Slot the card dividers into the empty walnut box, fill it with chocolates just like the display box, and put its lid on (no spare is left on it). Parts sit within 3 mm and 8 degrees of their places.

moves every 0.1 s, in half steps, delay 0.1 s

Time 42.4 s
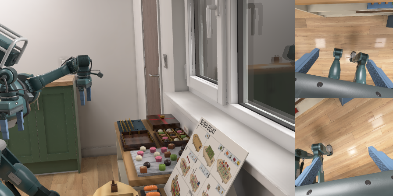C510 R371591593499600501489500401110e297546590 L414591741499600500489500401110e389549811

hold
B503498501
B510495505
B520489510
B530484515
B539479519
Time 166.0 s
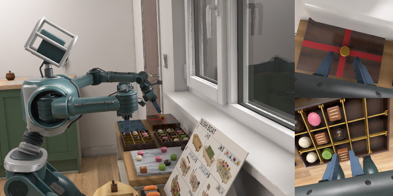C510 R468626698499600497515497401025e476572625 L510616783542591506515500401046e418566808

R500524500
R500516500
R500508500500502500507
hold
hold
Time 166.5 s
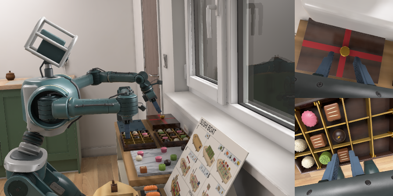C510 R469630698499600497514497401030e476574625 L510616783542591506515500401046e418566808

hold
R500498500
R500486500
R502468496500500500510
R517452475
R537446448502500501500
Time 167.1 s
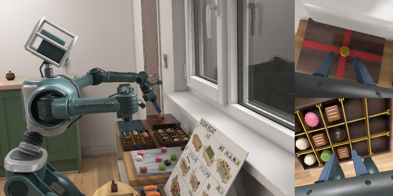C510 R470624696499600497514497401042e476571622 L510616783542591506515500401046e418566808

R555462421
R566486404
R573498396e478500406
R574500394e473496413
R574500394500500500500
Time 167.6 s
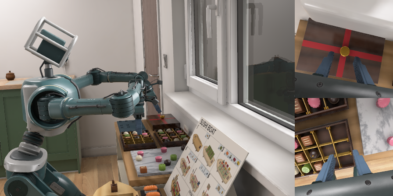C510 R485619673499600499514499401042e472570604 L510616783542591506515500401046e418566808

R573500396
R572500395
R572498395500500500500
R571500397
R571502397
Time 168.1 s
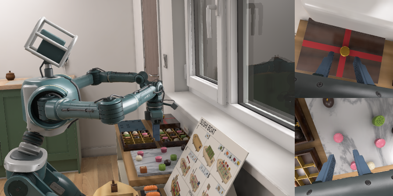C510 R507618642498600500514500401042e463571583 L510616783542591506515500401046e418566808

R567506402500498500500e482496475
R559512416
R537520446501500498500
R518528477
R505520493
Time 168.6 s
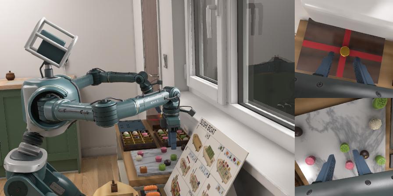C510 R519623624499600501515501401042e460573579 L510616783542591506515500401046e418567808

hold
hold
hold
R501514503500500500497
R501528503500500500496
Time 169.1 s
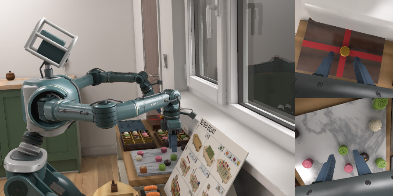C510 R519624624499600501515501401042e460573579 L510616783542591506515500401046e418567808

R502532501
R500524500500500500497
R500514500
R500506500500500500497
R500502500
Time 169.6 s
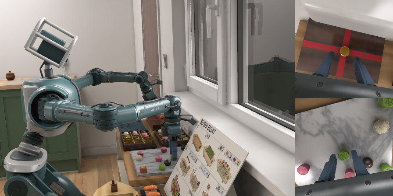C510 R519630624499600501515501401032e460576579 L510616783542591506515500401046e418567808

R499500502500500500497
hold
R500500500500500500497
hold
R500500500500500500497
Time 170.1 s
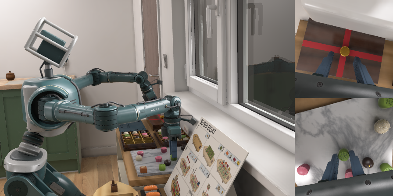C510 R519630624499600501515501401025e460576579 L510616783542591506515500401046e418567808

hold
R500498500
R500486500500500500496
R498468504500500500509
R492446520
R484434543
R470454576e519478527
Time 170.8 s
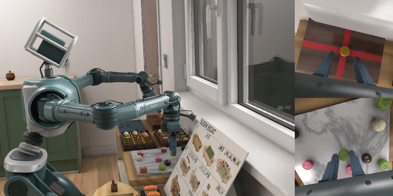C510 R519624626499600501515501401025e460574580 L510616783542591506515500401046e418567808

R458482602e525484539
R453500613
R452500615
R452498615
R452500616
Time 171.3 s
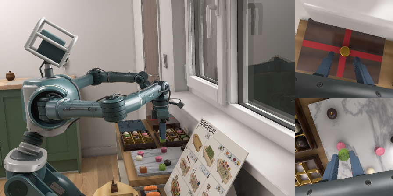C510 R507618655499600500515500401025e469570594 L510616783542591506515500401046e418566808

R452500616e529494577
R453500613e523490579
R457506603
R462514590
R476522557
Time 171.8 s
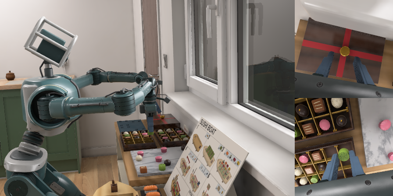C510 R496618682499600500515500401025e474569611 L510616783541591506515500401046e418566808

R491528522
R498520504
hold
R500500500
hold
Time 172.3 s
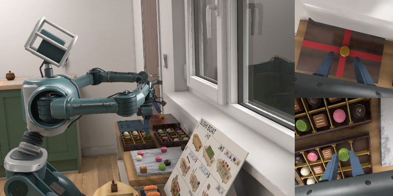C510 R493623690499600500515500401025e475572617 L510616783542591506515500401046e418566808

R500502500
R500516500
R499528502
R499530502
R498524499
R500516500
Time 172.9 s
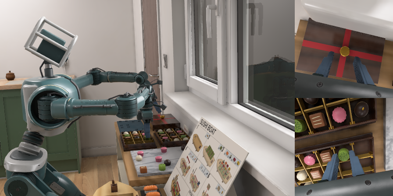C510 R492629690499600500515500401025e475575617 L510616783542591506515500401046e418566808

R500510500500500500510
R500504500500500500506
R500502500
hold
R500498500500502500500
R500484500500506500500
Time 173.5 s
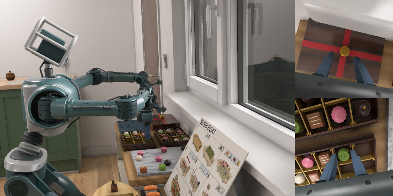C510 R492630690499600500514500401031e475576617 L510616783542591506515500401046e418566808

R500468496500514500510
R498452478500528500500e497472477
R498446452500542500500e494466458
R498462417500550500500e484478420
R497486393500552500500e473492398
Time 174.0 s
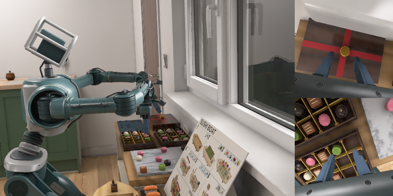C510 R492620683499600500490500401041e475571613 L510616783542591506515500401046e418566808

R498498380500550500500
R497500377499550502500
R497498377499550502500
R496498375500550500500
R496500379500550500500
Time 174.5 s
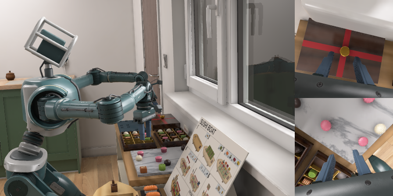C510 R491619650499600501445500417041e464571584 L510616783542591506515500401046e418566808

R497500377499550502500
R497500377499550502500e422496427
R495500377498550499500
R495498377498552499500
R496500379499550502500
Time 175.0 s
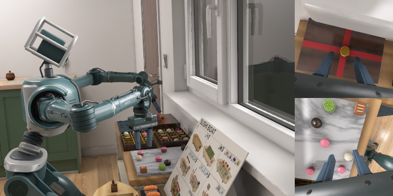C510 R489618617499600501413500451041e443571562 L510616783542591506515500401046e418566808

R498506391499546502500
R496514405498542499500
R497522440498526499500
R500526474
R502518494
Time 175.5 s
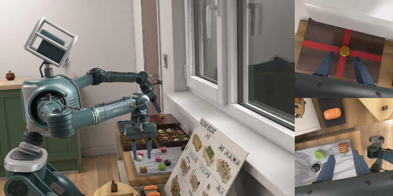C510 R488623594499600501401499484041e426573554 L510616783542591506515500401046e418566808

R500508500
hold
hold
R500514500500502500497
R502528501500506500496
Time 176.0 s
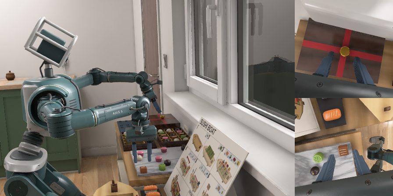C510 R488624593499600500401499484041e426574553 L510616783542591506515500401046e418566808

R502532501
R499524502500502500497
R499514502
R500506500500500500497
hold
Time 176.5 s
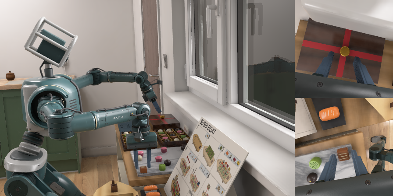C510 R488630594499600500401499487032e426575554 L510616783542591506515500401046e418566808

R500502500500500500497
hold
R500500500500500500497
hold
R500498500500500500497
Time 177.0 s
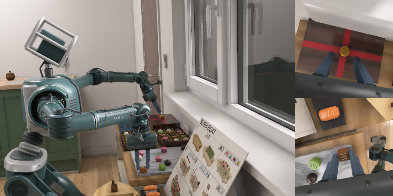C510 R488630594499600500401499487025e426575554 L510616783542591506515500401046e418566808

hold
R500498500
R500486500500496500500
R501468503500492500500
R498448514500476500500
R498438536502458501500
R493454573500450500500
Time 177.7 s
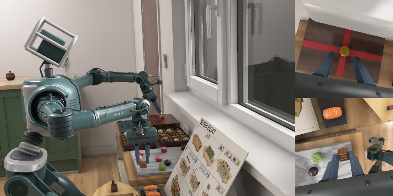C510 R488624595499600500402499478024e427574554 L510616783542591506515500401046e418566808

R492480607500446500500e557486530
R491496622500446500500
R490498624500446500500
R490500624500446500500
R490500624502448501500
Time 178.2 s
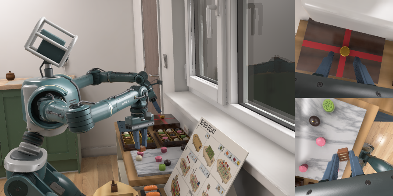C510 R486617622499600500425499434024e442571562 L510616783541591506515500401046e418566808

R490500624502448501500
R490500624500448500500e573488585
R490500624500448500500
R489498621502448501500
R488498623502446501500
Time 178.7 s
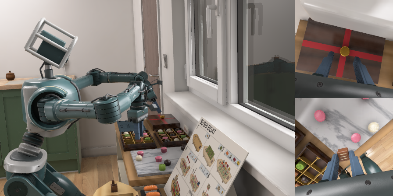C510 R484617658498600500470499405024e466569589 L510616783542591506515500401046e418567808

R489500619501448498500
R491506611501450498500
R492514592502458501500
R496524557502476501500
R498530525
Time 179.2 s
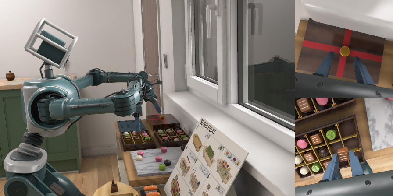C510 R482619685498600500511500401024e474570611 L510616783542591506515500401046e418567808

R500520506
hold
hold
R501500498500500500500
R501502498
R498514499
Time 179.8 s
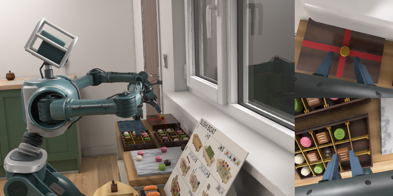C510 R481623688498600500515500401024e475572614 L510616783542591506515500401046e418567808

R497528501
R498530499
R500526500
R500516500
R500508500500500500507
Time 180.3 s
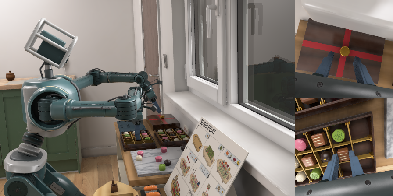C510 R481629688498600500515500401024e475576614 L510616783542591506515500401046e418567808

R500504500
hold
hold
R500496500
R500484500
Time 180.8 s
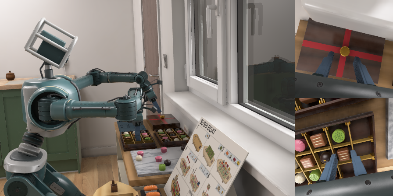C510 R481630688498600500515500401031e475576614 L510616783542591506515500401046e418567808

R503468497500500500510
R518452477
R538446451
R557462426
R573486409
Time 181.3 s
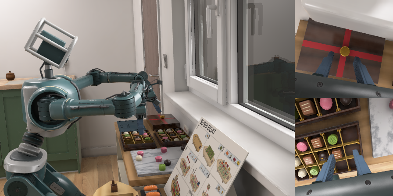C510 R487619681499600500515500401041e474572610 L510616783542591506515500401046e418567808

R580500401e478498432
R577502402e477494441
R573506409
R563512422
R539522449
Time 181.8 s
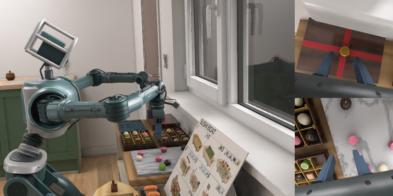C510 R507620656498600501515501401041e468572593 L510616783542591506515500401046e418568808

R518528477
R504520495
R500508500
hold
hold
R500514500500498500497
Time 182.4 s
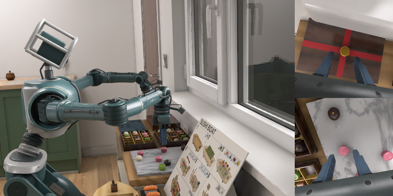C510 R510624651499600501515501401041e467574590 L510616783542591506515500401046e418568808

R500528500500498500496
R500532500
R500524500500500500497
R500514500
R500506500501500498497
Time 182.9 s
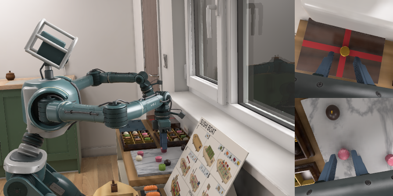C510 R510630651498600500515501401034e467577590 L510616783542591506515500401046e418568808

hold
R500502500500500500497
hold
R500500500500500500497
hold
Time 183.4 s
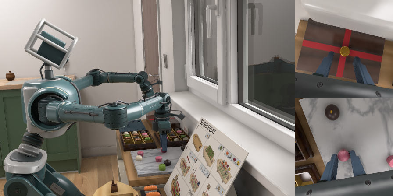C510 R510631651499600501515501401028e467577590 L510616783542591506515500401046e418568808

R500496500
R500486500
R498470504
R488448512
R470434524
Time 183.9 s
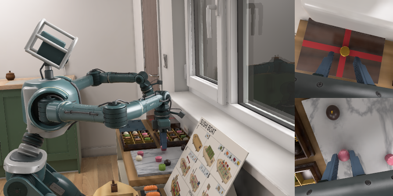C510 R510626651499600501515501401026e467575590 L510616783542591506515500401046e418568808

R443452548e505474513
R422482567e510482522
R411496578
R411500580
R411502578
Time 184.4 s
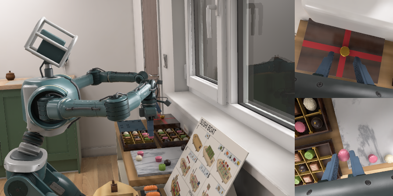C510 R492618667499600500515500401026e470571597 L510616783541591506515500401046e418566808

R411500578
R419506570
R432516559e512496555
R459526537e507502535
R482526516e504514512
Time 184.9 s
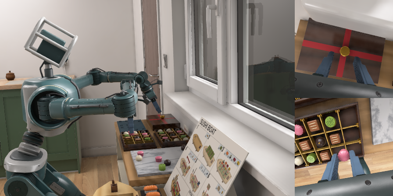C510 R472620684499600500515500401026e474571610 L510616783542591506515500401046e418567808

R497516503e501512503
hold
hold
R500500500
R500502500
R500514500
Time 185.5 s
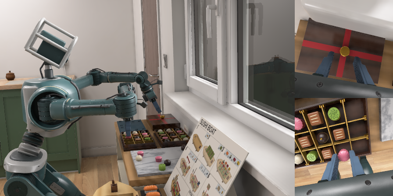C510 R470623686499600500515500401026e474572612 L510616783542591506515500401046e418567808

R499526502
R500528500
R500524500
R500516500
R500508500500502500506
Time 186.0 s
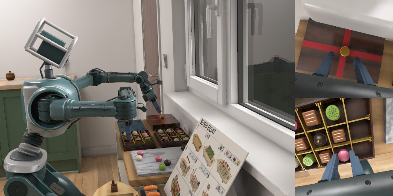C510 R470629686499600500515500401026e474576612 L510616783542591506515500401046e418567808

hold
hold
R500500500
R500498500
R500484500
R502468496500500500510
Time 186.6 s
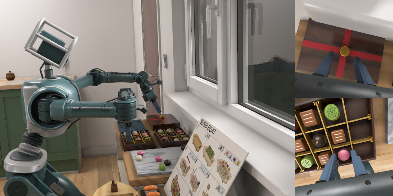C510 R470630686499600500514500401032e474576612 L510616783542591506515500401046e418567808

R505452472
R514446441
R521464407
R526488385e459496390
R529500378e447500387
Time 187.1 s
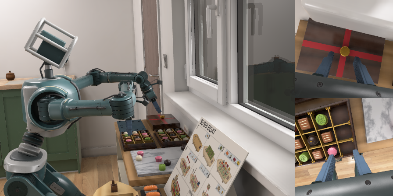C510 R473619671499600500514500401042e469571593 L510616783542591506515500401046e418567808

R529502378
R530502376
R529502378
R527506383
R523514399
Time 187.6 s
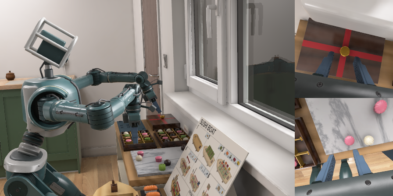C510 R480619641499600501515501401042e454573572 L510616783542591506515500401046e418567808

R515524437
R507528473
R503520493
hold
hold
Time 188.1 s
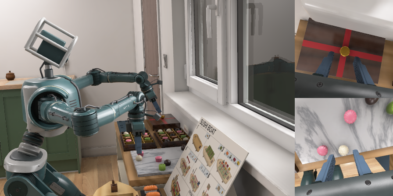C510 R484625626499600501515501401042e444576563 L510616783541591506515500401046e418567808

hold
R499514502500498500497
R499528502498498499496
R499530502
R499524502500500500497
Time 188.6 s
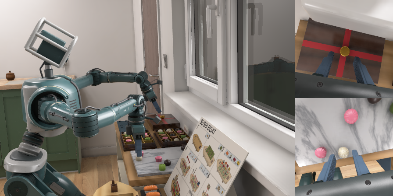C510 R483629627499600500515500401038e444577563 L510616783542591506515500401046e418567808

R500514500
R500508500500500500497
hold
R500500500500500500497
hold
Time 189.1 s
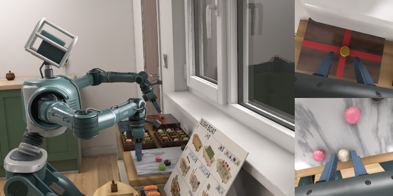C510 R483631627499600500515500401029e444578563 L510616783542591506515500401046e418567808

R500500500500500500497
hold
R500500500500500500497
hold
R500498500
R500486500500500500496
R501470503500500500509
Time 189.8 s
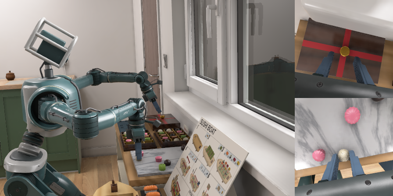C510 R483631627499600500515500401026e444578563 L510616783542591506515500401046e418567808

R504448517e517478511
R508436538e534472527 Le500500500
R513452573e558478552
R519482601e572490571
R521496615
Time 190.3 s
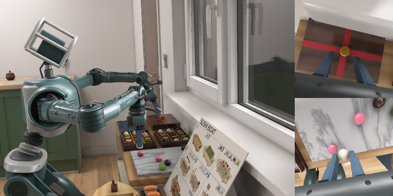C510 R486619638499600500515500401026e456572574 L510616783542591506515500401046e418568808

R523498616
R523500618
R521502615
R520508604
R516516587502500501500e527500581
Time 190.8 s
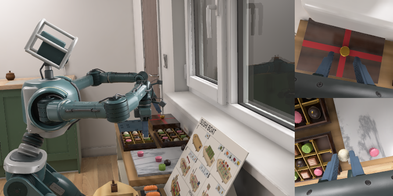C510 R491619666499600499515499401026e470572596 L510616783542591506515500401046e418568808

R510524554
R504528521
R501520503
hold
hold
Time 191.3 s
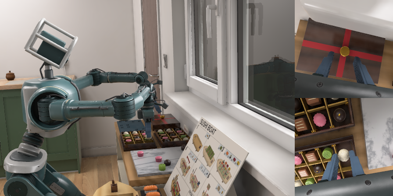C510 R494624679498600500515500401026e474574607 L510616783542591506515500401046e418567808

R500510500
R500522500501500498500
R500524500
R500518500
R500512500
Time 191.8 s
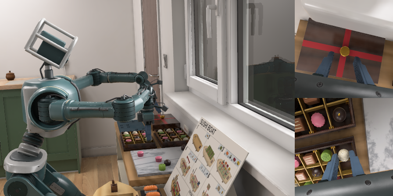C510 R494628679499600500515500401026e473576607 L510616783542591506515500401046e418567808

R500508500500500500510
R500504500500500500506
hold
hold
R500496500
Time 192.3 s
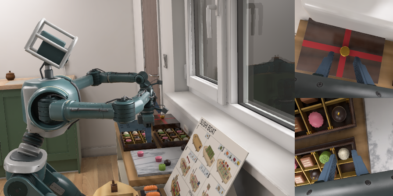C510 R494630679499600500515500401036e473576607 L510616783542591506515500401046e418567808

R500484500
R502470496501500498510
R512452477502500496510
R527444451500500496500
R541464422500500496500
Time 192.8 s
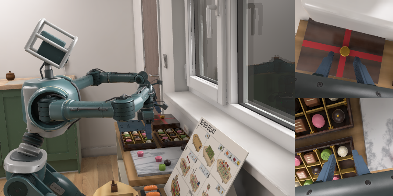C510 R496622676501600501515501401042e472572603 L510616783542591506515500401046e418567808

R552488400500500496500e475492431
R556500391500500496500e468498426
R556502391500500494500e466500432
R556502391
R558500392500502496500
